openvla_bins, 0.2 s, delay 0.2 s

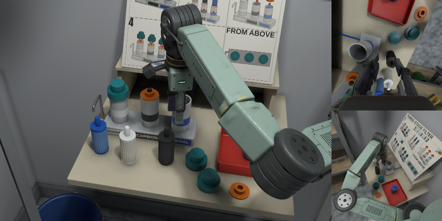R 31 1 973, -1 76 65, 9 64 -76, 41. Base. Camera 791, 1 -76 -65

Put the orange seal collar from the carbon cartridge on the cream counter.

109 104 139 127 176 169 87 128 128 128
